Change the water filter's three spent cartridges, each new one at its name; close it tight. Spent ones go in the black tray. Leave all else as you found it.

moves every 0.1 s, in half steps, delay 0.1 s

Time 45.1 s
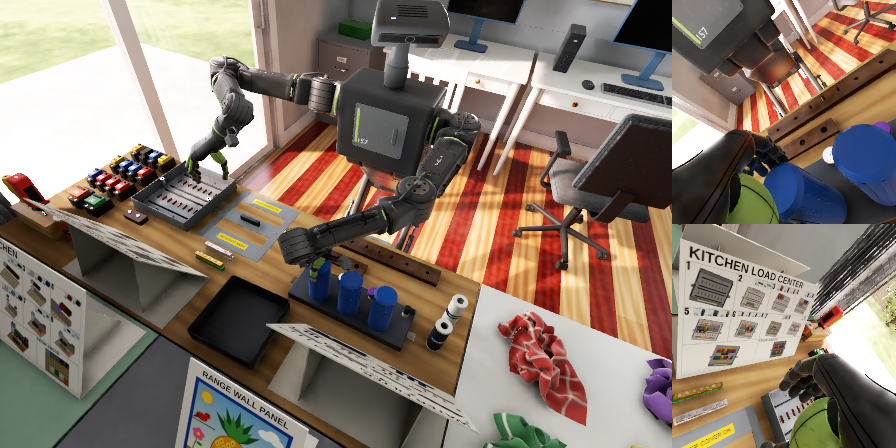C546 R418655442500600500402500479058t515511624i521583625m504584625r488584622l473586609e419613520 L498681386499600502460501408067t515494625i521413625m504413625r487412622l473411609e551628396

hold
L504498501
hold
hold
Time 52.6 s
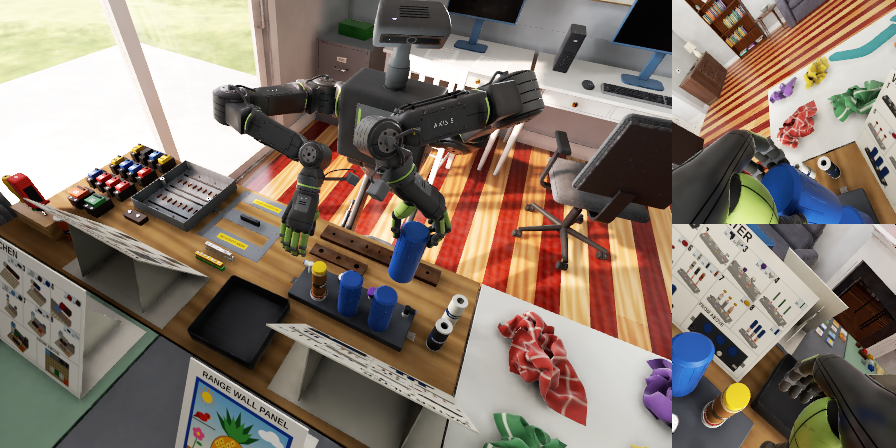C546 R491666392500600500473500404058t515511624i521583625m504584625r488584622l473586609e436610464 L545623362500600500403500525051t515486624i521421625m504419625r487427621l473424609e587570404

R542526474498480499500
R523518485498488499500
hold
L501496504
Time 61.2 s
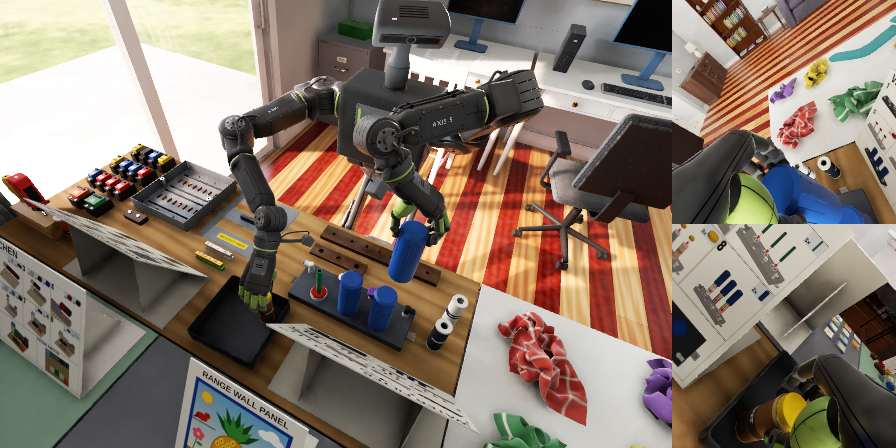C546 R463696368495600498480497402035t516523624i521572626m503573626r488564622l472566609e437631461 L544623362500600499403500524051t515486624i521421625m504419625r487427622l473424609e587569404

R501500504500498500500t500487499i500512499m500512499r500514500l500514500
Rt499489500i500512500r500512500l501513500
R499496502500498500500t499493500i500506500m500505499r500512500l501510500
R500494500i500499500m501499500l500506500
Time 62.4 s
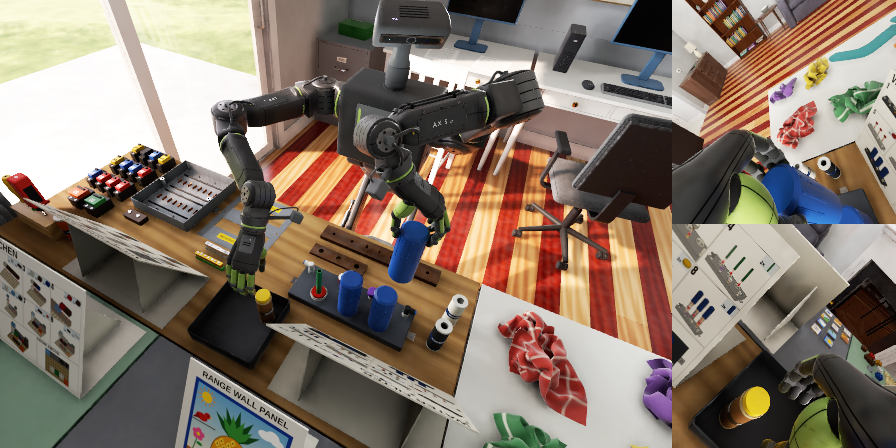C546 R455678377500600500473500404055t515512624i521582625m504582625r488582622l472584610e428621473 L544623362500600499403500524051t515486624i521421625m504419625r487427622l473424609e587569404

R431482573500510500500
R431486573502512501500
R431492573502512501500
R433496573500510500500
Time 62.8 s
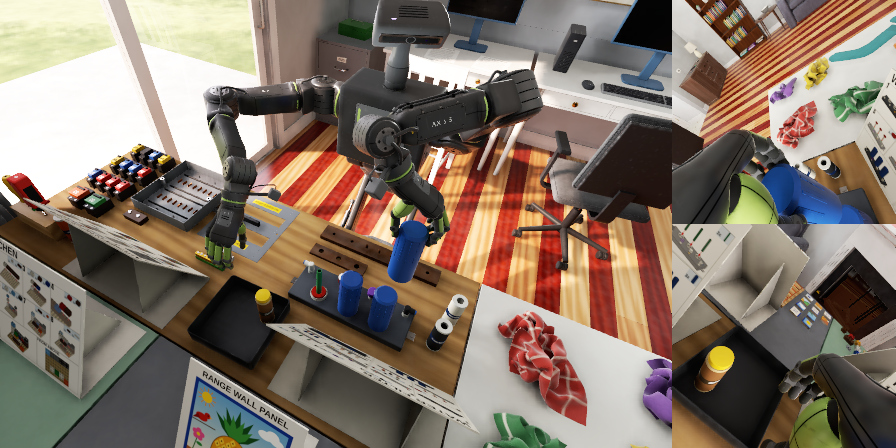C546 R441675391500600500466500406055t515512624i521582625m504582625r488582622l472584610e422620486 L544623362500600499403500524051t515486624i521421625m504419625r487427622l473424609e587570404

R433498575500510500500
R433500575502510501500
R431504573502510501500
R432508571502510501500
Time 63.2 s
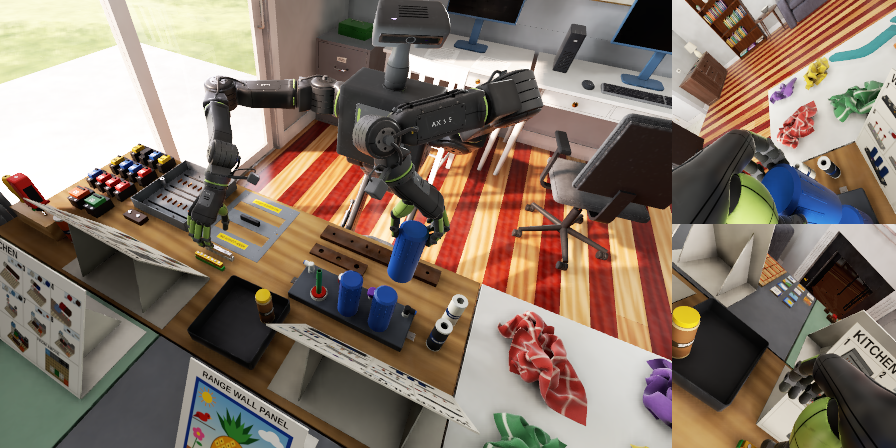C546 R425675407500600500459500409055t515512624i521582625m504582625r488582622l472584610e418621504 L544623362500600499403500524051t515486624i521421625m504419625r487427622l473424609e587570404

R436510570500510500500e503500567
R439514567500510500500
R453518554500508500500
R469520537500506500500
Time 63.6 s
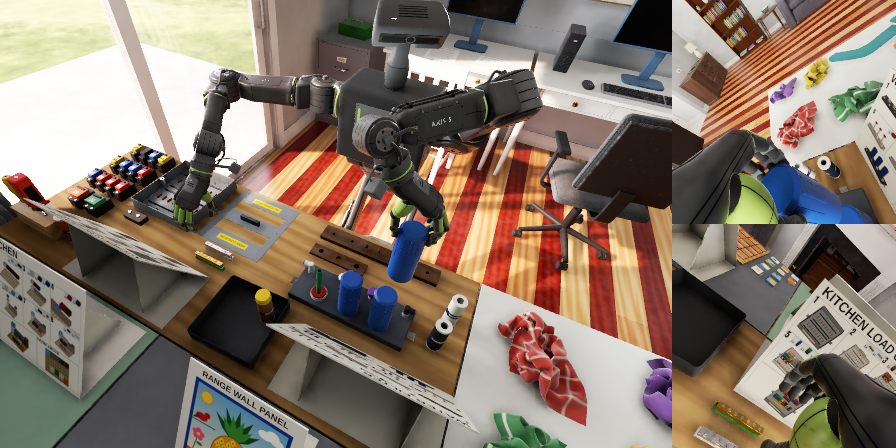C546 R410678422500600500452500412055t515512624i521582625m504582625r488582622l472584610e418622520 L544623362500600499403500524051t515486624i521421625m504419625r487427622l473424609e587570404

R485514519502504501500
hold
hold
hold
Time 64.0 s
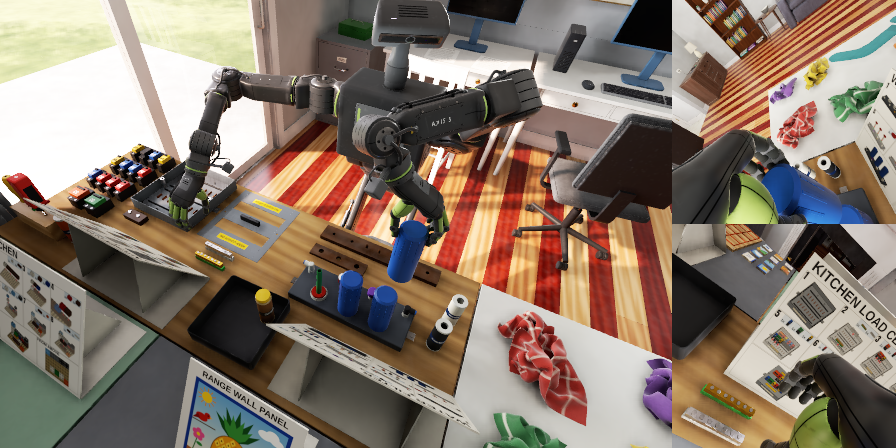C546 R406681427501600501449501414055t515512624i521582625m504582625r488582622l472584610e419623524 L544623362500600499403500525051t515486624i521421625m504419625r487427622l473424609e587570404

hold
hold
B500499500
B501494500
B502487500
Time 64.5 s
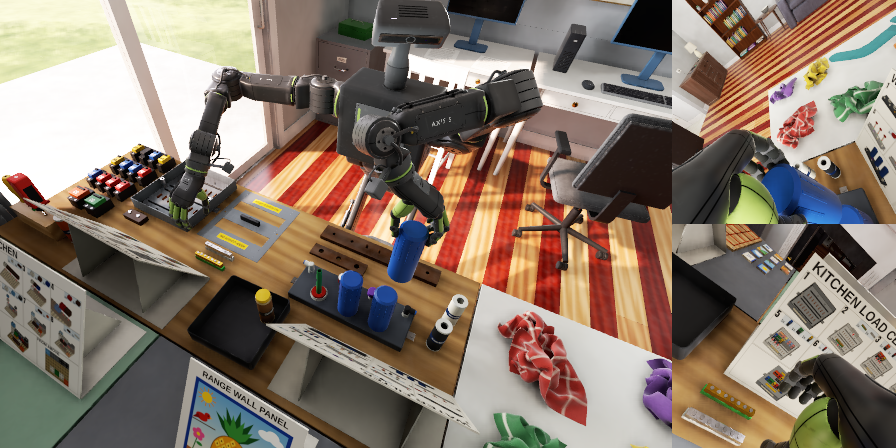C546 R406681427500600501449501414055t515512624i521582625m504582625r488582622l472584610e419623524 L544623362500600499403500524051t515486624i521421625m504419625r487427622l473424609e587570404

B504479500
B505472500
B506465500
R497500503 B507459500
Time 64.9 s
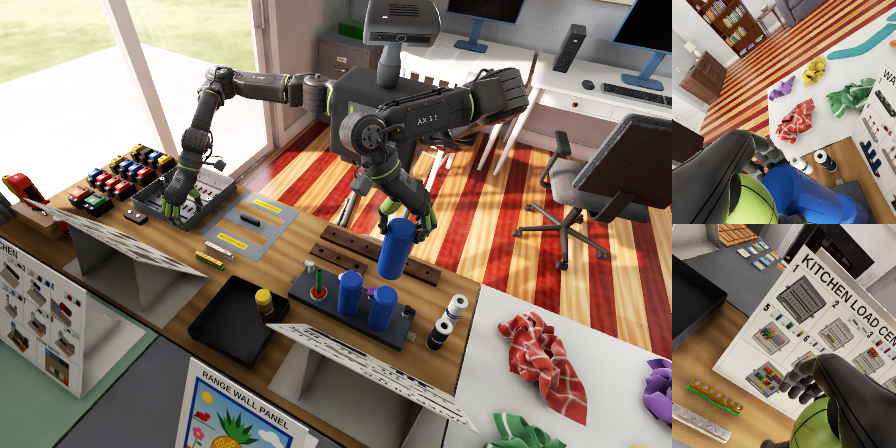C546 R396681430500600501449501414055t515512624i521582625m504582625r488582622l472584610e407623527 L534623365500600499403500525051t515486624i521421625m504419625r487427622l473424609e575570407

B508453500
B509449500
B509445500
B509442500
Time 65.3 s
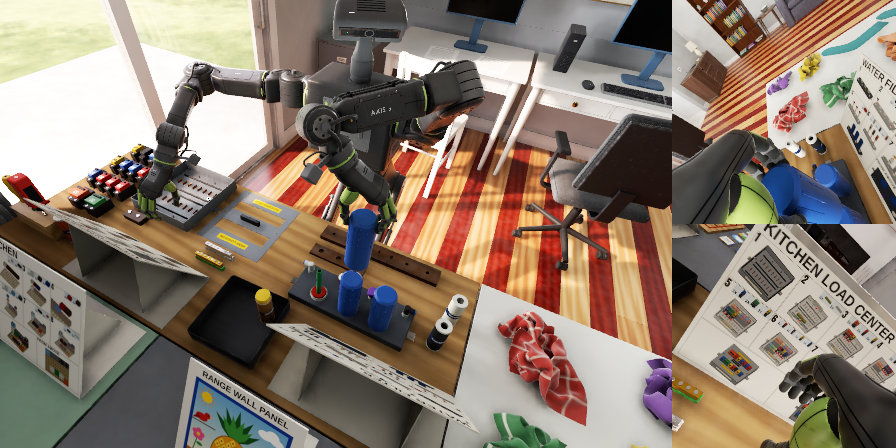C546 R378681435500600501449501414055t515512624i521582625m504582625r488582622l472584610e391623532 L517623371500600499403500524051t515486624i521421625m504419625r487427622l473424609e559570412

B510440500
B510440499
B510440499
B510441500
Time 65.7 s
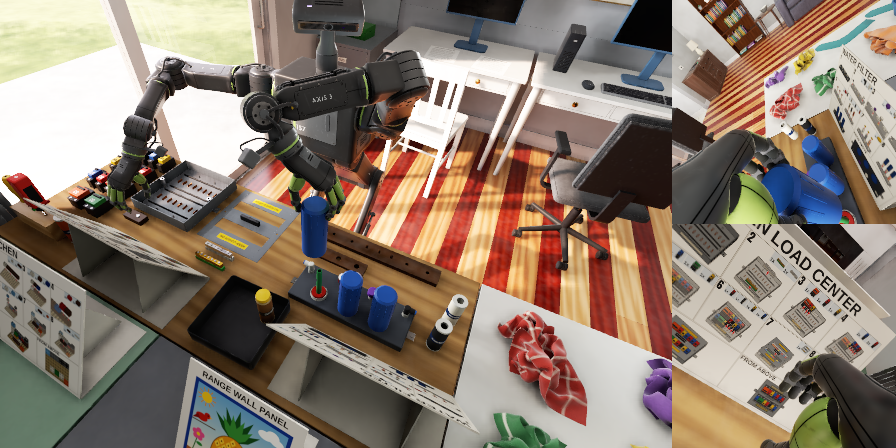C546 R353681444501600501449501414055t515512624i521582625m504582625r488582622l472584610e366623540 L491623379500600499403500525051t515486624i521421625m504419625r487427622l473424609e534570420

B510443501
B509446500
B509450500
B508456500
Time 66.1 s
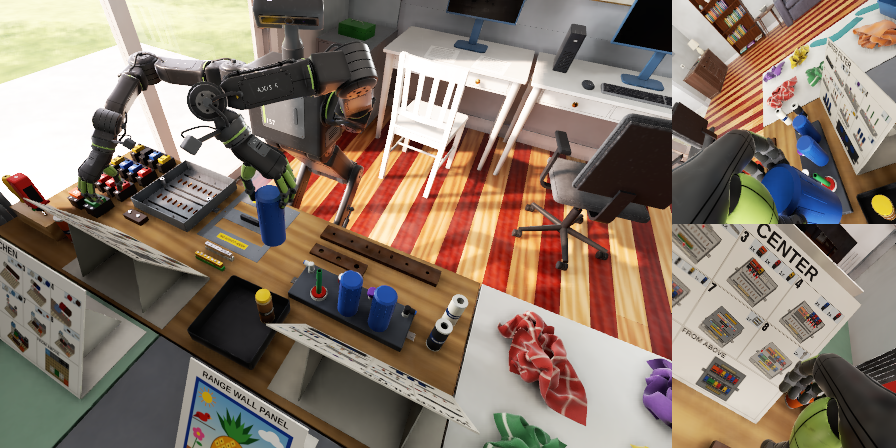C546 R328681451501600501449501414055t515512624i521582625m504582625r488582622l472584610e342623548 L466623386500600499403500525051t515486624i521421625m504419625r487427622l473424609e510570428

B507461500
R506496500499500502500 B505467500
B504474500
B503482500
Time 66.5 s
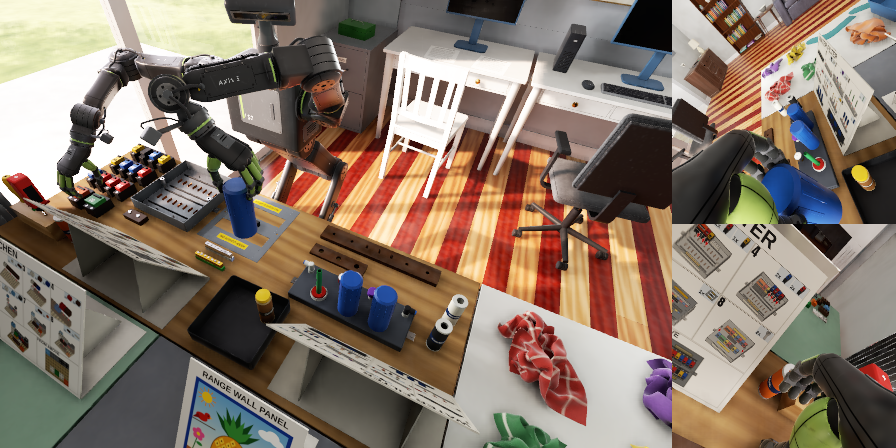C546 R311681456500600500449500414055t515512624i521582625m504582625r488582622l472584610e325623553 L449623392500600499403500525051t515486624i521421625m504419625r487427622l473424609e493570433

B502489500
hold
hold
hold
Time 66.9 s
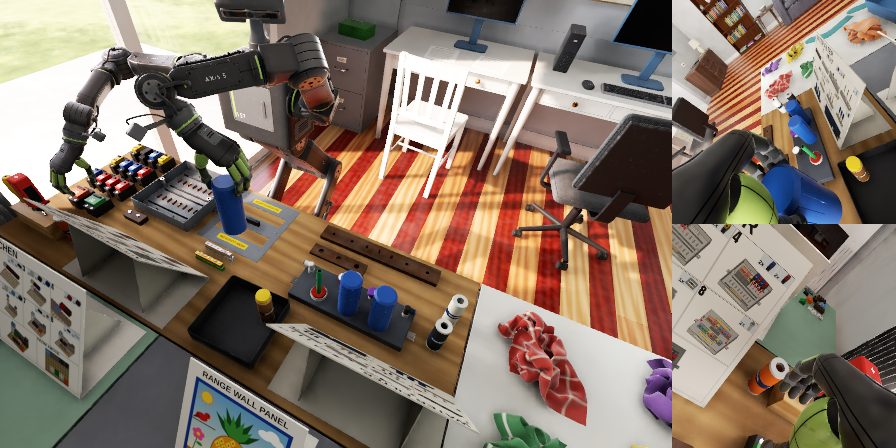C546 R306681458500600500449500414055t515512624i521582625m504582625r488582622l472584610e319623555 L444623393500600499403500525051t515486624i521421625m504419625r487427622l473424609e488570435

hold
hold
hold
hold
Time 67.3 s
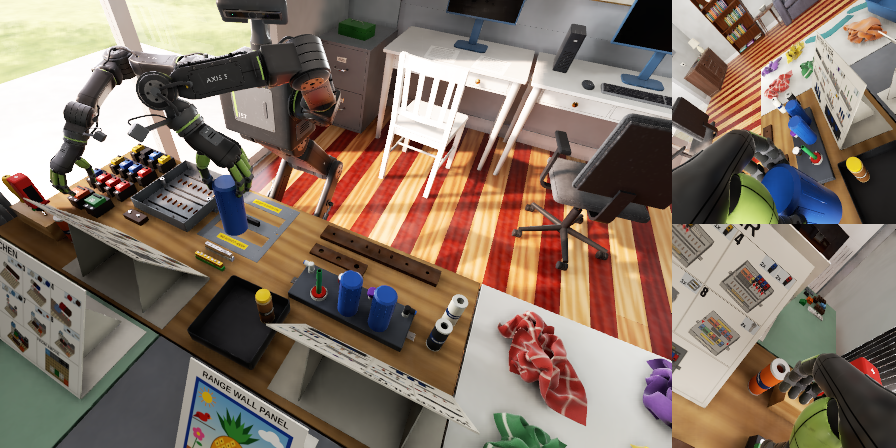C546 R306681458500600500449500414055t515512624i521582625m504582625r488582622l472584610e320623555 L445623393500600499403500525051t515486624i521421625m504419625r487427622l473424609e488570435

hold
R496498484
R484500465
R475504444 L502498501
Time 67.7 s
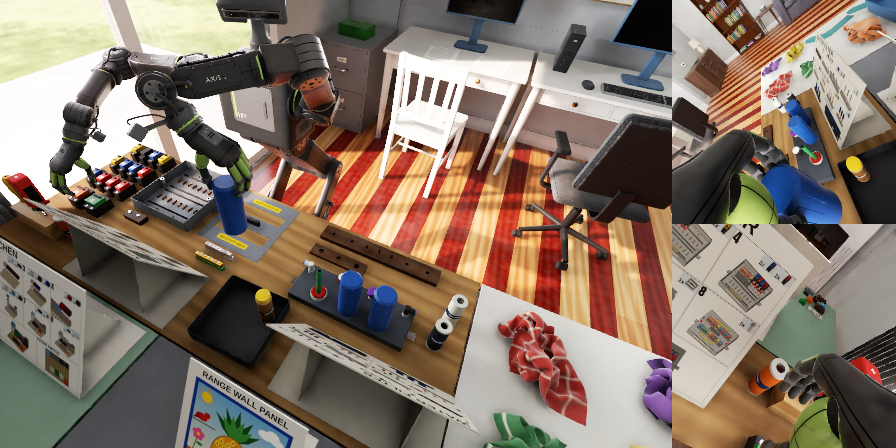C546 R306681457500600500449500414055t515512624i521582625m504582625r488582622l472584610e319623554 L445623393500600499403500525051t515486624i521421625m504419625r487427622l473424609e488570435

R470508432
R467516427
R470524432
R481540456
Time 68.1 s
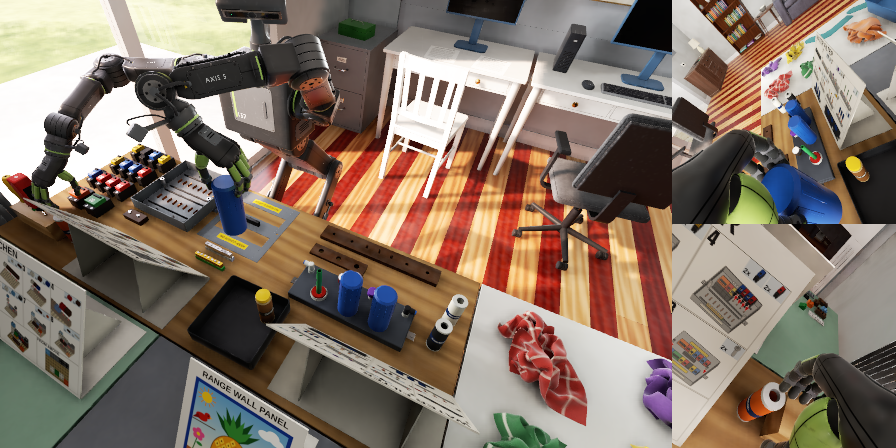C546 R299684443500600501449501414055t515512624i521582625m504582625r488582622l472584610e319624539 L444623393500600499403500525051t515486624i521421625m504419625r487427622l473424609e488570435

R491550479
R497552495
R502542501
R502522501
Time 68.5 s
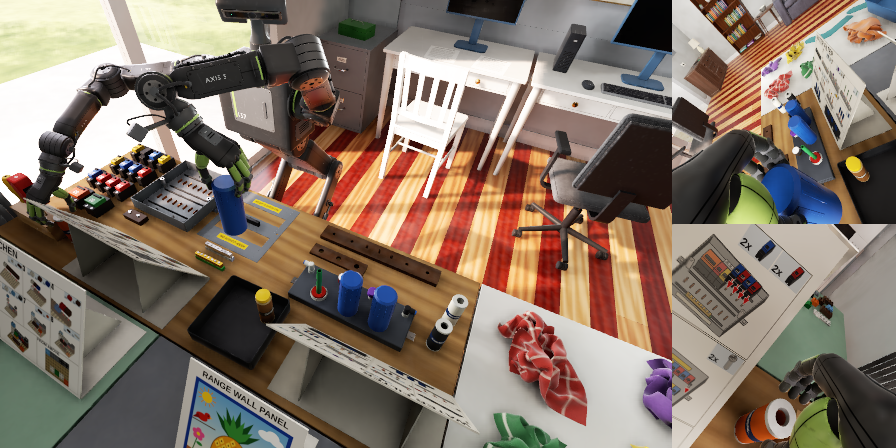C546 R296694436500600501449501414055t515512624i521582625m504582625r488582622l472584610e320628530 L444623393500600499403500525051t515486624i521421625m504419625r487427622l473424609e488570435

R502504501
hold
hold
R501498502t500505500i500495500m500495500r500495500l500496500
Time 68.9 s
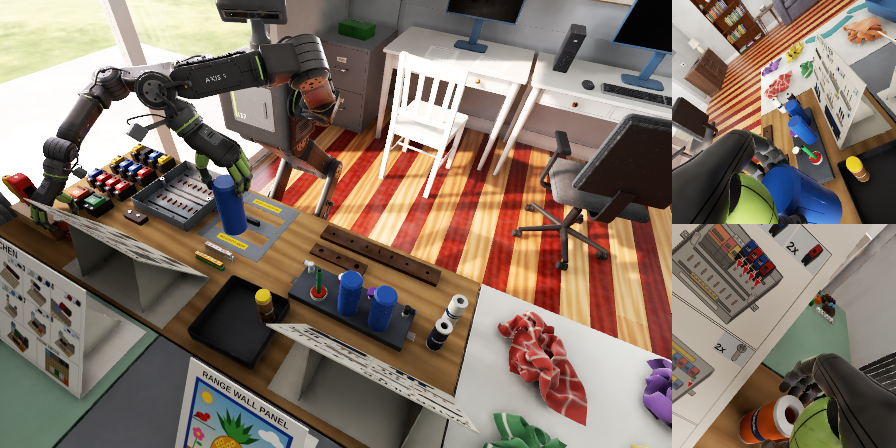C546 R296698436500600500449500414055t515512624i521582625m504582625r488582622l472584610e320629530 L444623393500600499403500525051t515486624i521421625m504419625r487427622l473424609e488570435

hold
Rt500505500i500495500m500495500r500495500
Rt500504500i500495500m500495500r500495500l500497500
Rt500504500m500495500r500494500l500497500
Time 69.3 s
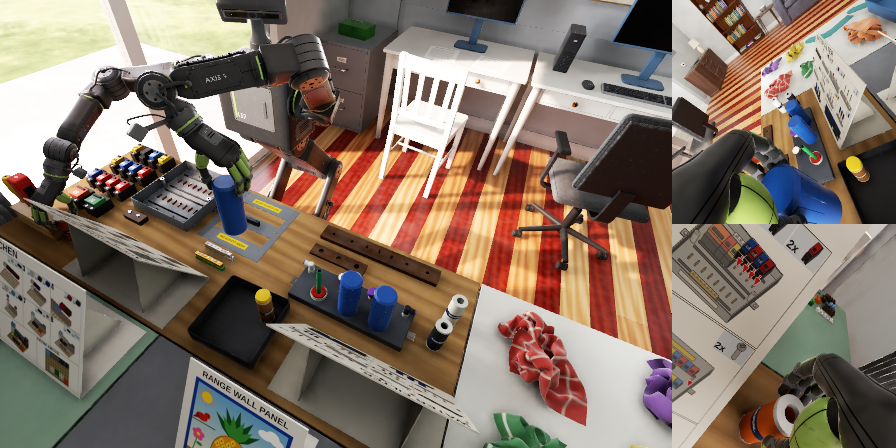C546 R296698436500600500449500414045t515517624i521576625m504576625r488577622l472580610e320630530 L444623393500600499403500525051t515486624i521421625m504419625r487427622l473424609e488570435

Rt500504500i500496500m500495500r500494500l500497500
Rt500504500i500496500m500495500r500494500l500497500
Rt500499500i500496500m500500499r500494500l500497500
Ri500496500m500500499r500494500l500496500
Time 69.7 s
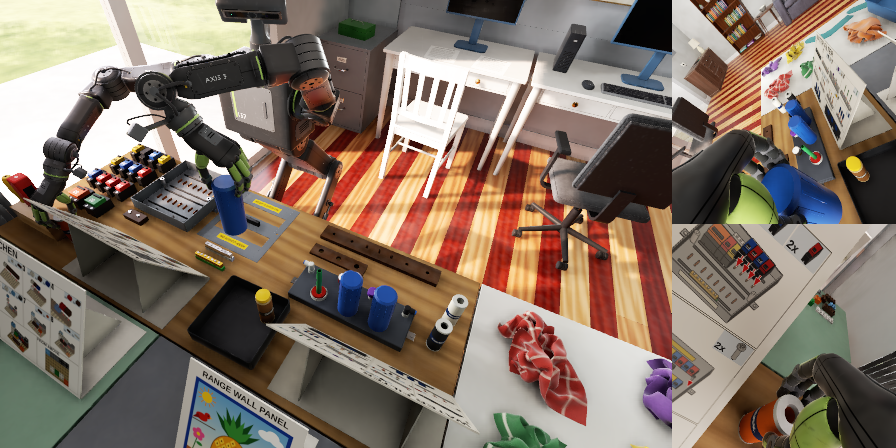C546 R296698436500600500449500414038t515519625i521572625m504572626r488569622l472576610e320630530 L444623393500600499403500525051t515486624i521421625m504419625r487427622l473424609e488570435

Rt500507499i500498500m500497499r500498500l500492500
Rt501523495i500492498m500493499
Rt502525494i500491497
R504492501t502525493i500488497m500491498
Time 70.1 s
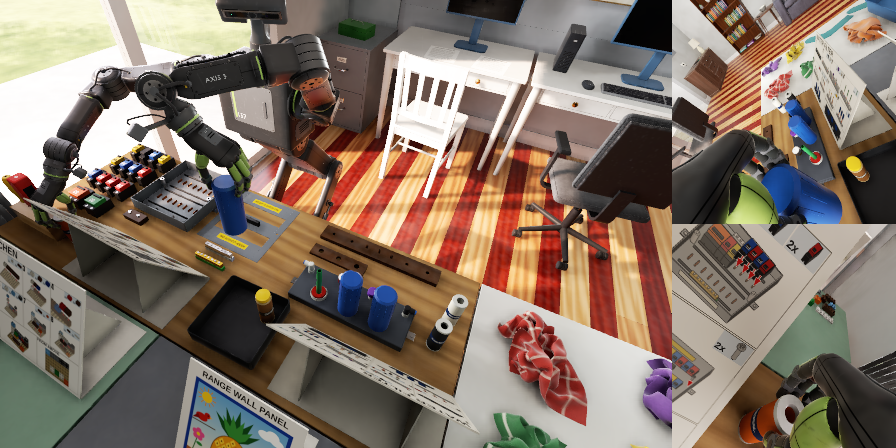C546 R296698436500600500449500414035t515522624i521570625m504573626r488566622l472569610e320630530 L444623393500600499403500525051t515486624i521421625m504419625r487427622l473424609e488570435

R502472501t502525493i500487497m501489497
R502448501498500499500i499486496m501487496r500499500l500499500
R502428501t502528491i499484495m501486495e497470505
R507418504t501526492i499485496
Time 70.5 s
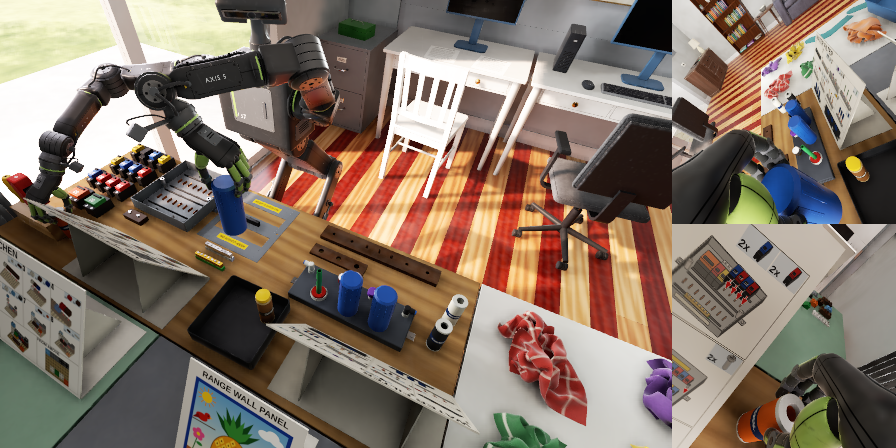C546 R295691436500600500449500414034t516523624i521570625m504573626r488566622l472568610e320628531 L444623393500600499403500525051t515486624i521421625m504419625r487427622l473424609e488570435

R516424517500498500500t502530490i499484496
R530438529500494500500t502534488i499482495m501485495
R549440534500492500500t503535487
R568438532500490500500t503537486i499480494m501483495r500498500l500498500
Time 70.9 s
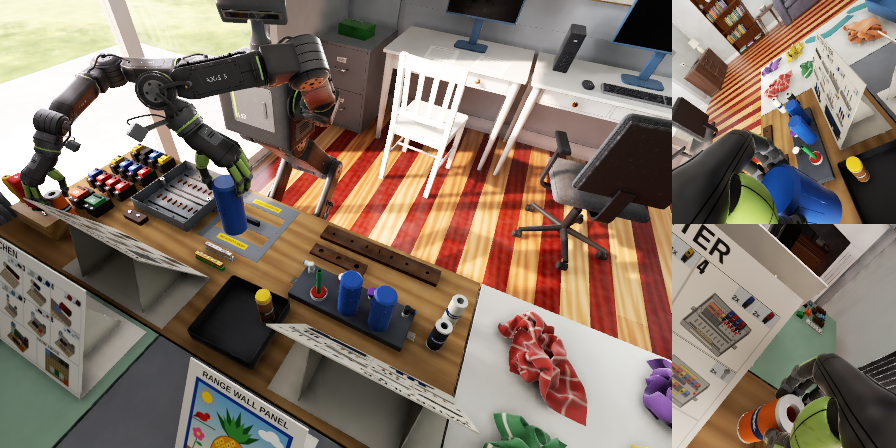C546 R300676440500600499452499412033t516523624i521569625m504573626r488566622l472567610e319622537 L444623393500600499403500525051t515486624i521421625m504419625r487427622l473424609e488570435

R584444526500490500500
R593452516502490501500
R598458505502490501500m500482494r500493498
R602464498501492498500
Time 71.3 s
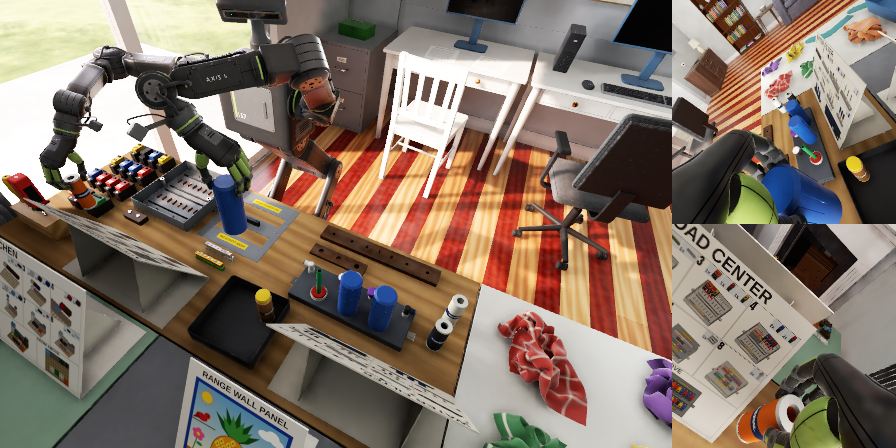C546 R318665446499600500458499409032t516524624i522568625m504573626r487565622l472565610e319619544 L444623393500600499403500525051t515486624i521421625m504419625r487427622l473424609e488570435

R603472494501492498500r500496498e501484473
R602476490500490500500t502537486r501501500e503478466
R602476483500490500500
R603480479501490498500t501537486r501498499
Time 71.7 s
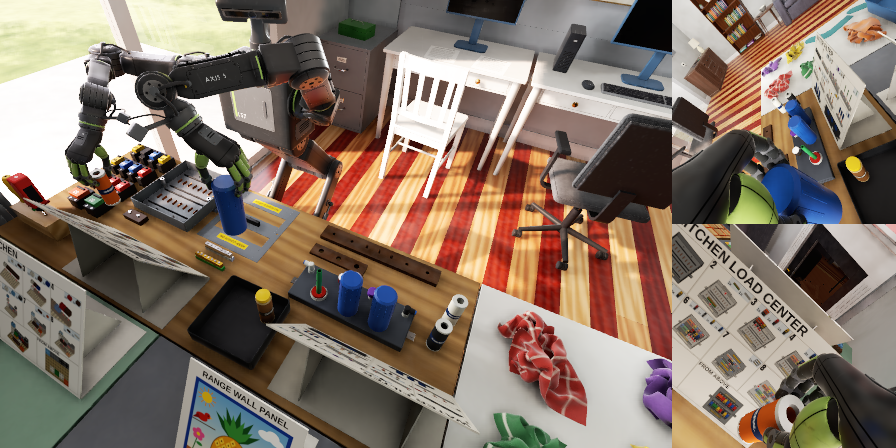C546 R340660444499600500465499407032t517523624i521568625m503572626r487563622l472565610e319615539 L444623393500600499403500525051t515486624i521421625m504419625r487427622l473424609e488569435

R602478473501490498500
R600482473500490500500
R599482468500490500500
R598482466500490500500 Lm502514497r500504499
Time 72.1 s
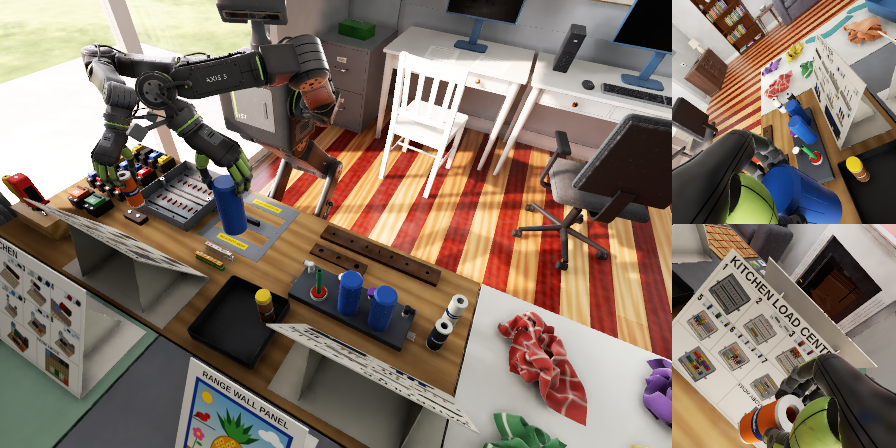C546 R364656437500600500473500404032t517523624i522568625m503572626r488563621l472565610e323611521 L444623393500600499403500525051t515486624i521421625m504419625r487427622l473424609e488570435

R595482461500490500500
R594482457498490499500e540476418
R591480454498490499500
R586478450500492500500
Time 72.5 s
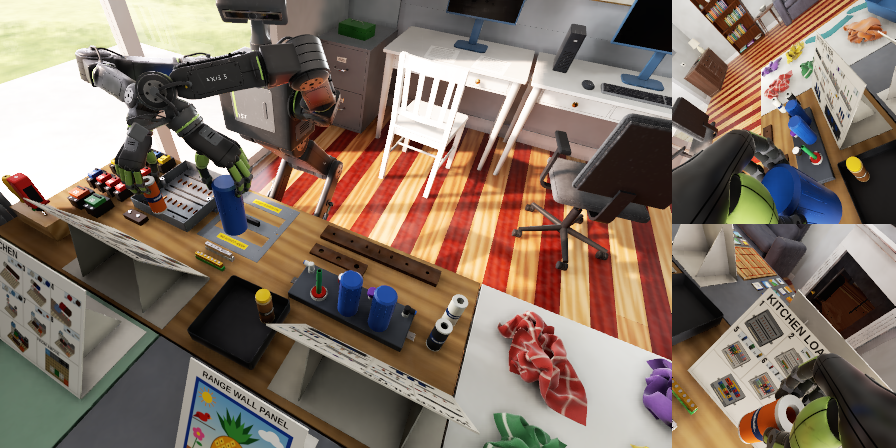C546 R382653429500600500479500402032t517523624i522568625m503572626r488563621l472565610e329607508 L445623393500600499403500525052t515486624i521421625m505419625r487427622l473424609e488570435

R575478450500492500500
R564478453498492499500t500537486m502482493
R547482465498494499500
R529486477498496499500
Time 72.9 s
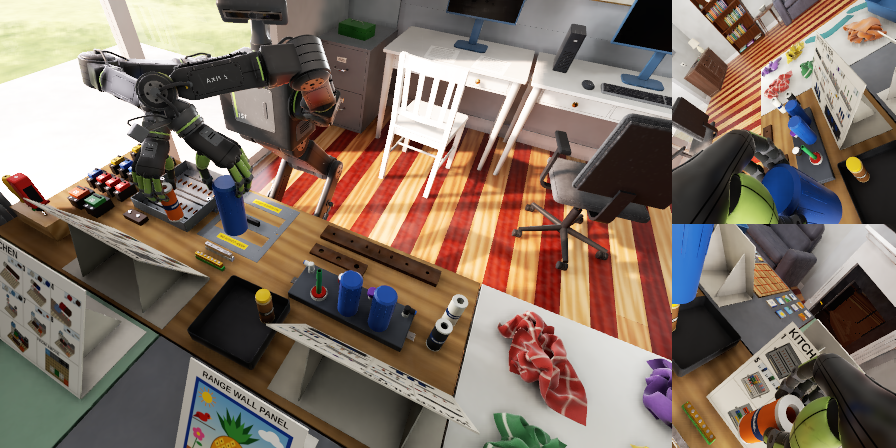C546 R398649418500600500485500401032t516523624i522568625m504572626r488563621l472565610e340603492 L445623393500600499403500525052t515486624i521421625m505419625r487427622l473424609e488570435

R513490489
hold
hold
hold
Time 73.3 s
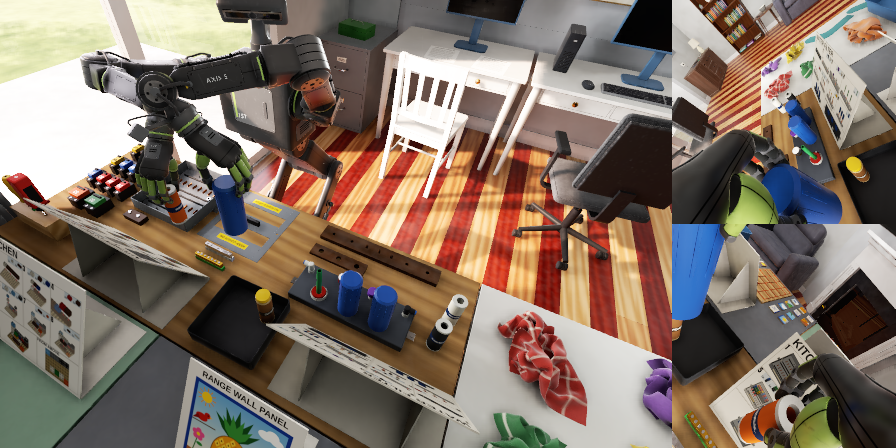C546 R400648416500600500486499401032t516523624i522568625m504572626r488563621l472565610e344603489 L445623393500600499403500525052t515486624i521421625m505419625r487427622l473424609e488570435

R499498502
R499498502
hold
R499498504
hold
R499498502
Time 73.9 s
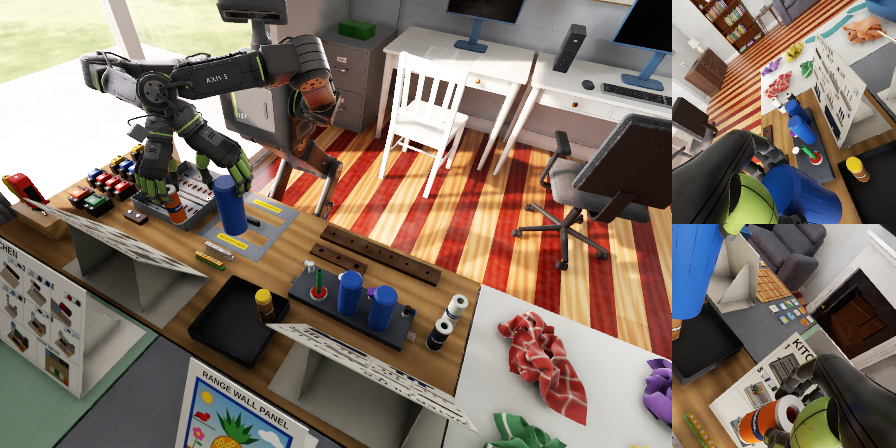C546 R400648416500600499486499401032t516523624i522568625m504572626r488563621l472565610e343603489 L445623393500600499403500525052t515486624i521421625m505419625r487427622l473424609e488570435

hold
hold
B499504500
B498512500
B497520500
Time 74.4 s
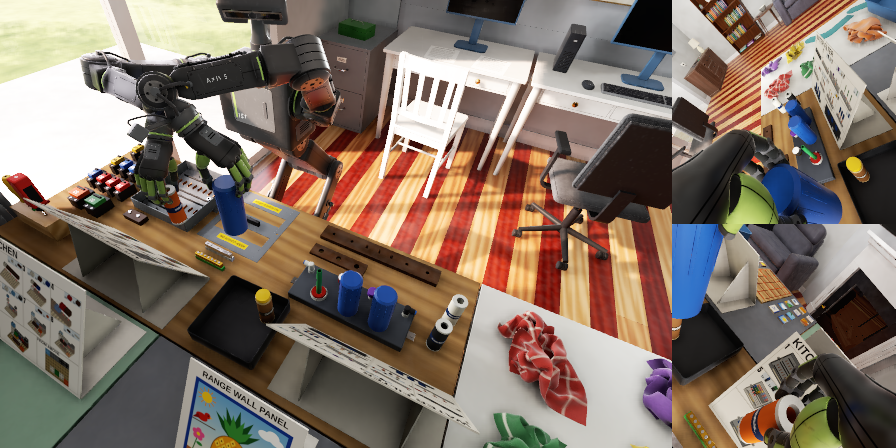C546 R400648416500600499486499401032t516523624i522568625m504572626r488563621l472565610e344603489 L445623393500600499403500525052t515486624i521421625m505419625r487427622l473424609e488570435

B495528500
B494536500
B493543500
B492548500
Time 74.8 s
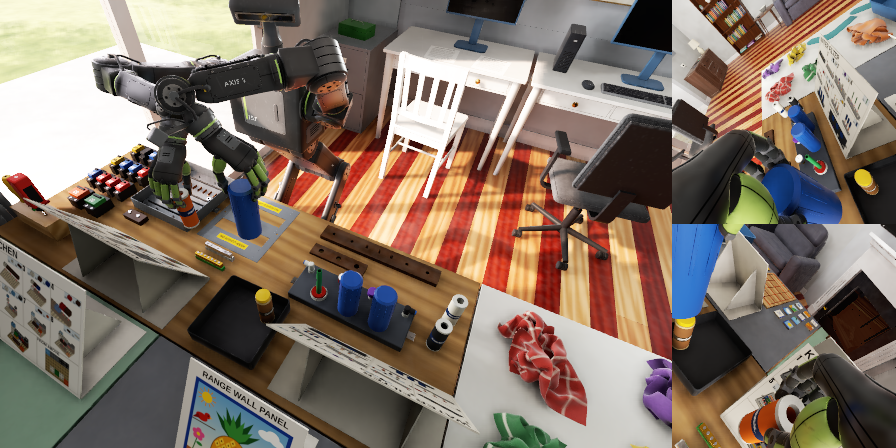C546 R412648412500600499486499401032t516523624i522568625m504572626r488563621l472565610e355603485 L456623390500600499403500525052t515486624i521421625m505419625r487427622l473424609e500570431

B491553500
Rm501481492r500498500 B490557500
B489560500
B489562500
